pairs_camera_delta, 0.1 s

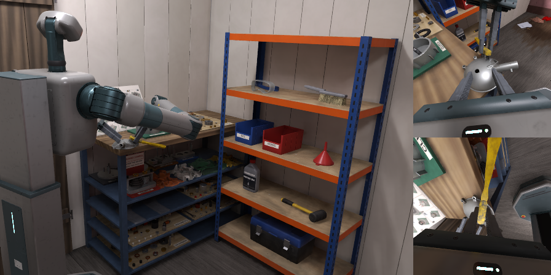R -390 8 1934, -55 74 39, 20 57 -80, 21. L -488 5 1942, 73 62 29, 14 29 -95, 58. Base. Camera 1470, 4 -96 -28

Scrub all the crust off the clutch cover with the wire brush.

R: position x=-11 y=-8 z=-9 rotation rx=+0.0 ry=+0.3 rz=-0.2 grip=-21 | L: position x=-1 y=+12 z=+4 rotation rx=-0.8 ry=-0.8 rz=+1.1 grip=-1 | base forward=+0 left=+0 turn_left=+0.0
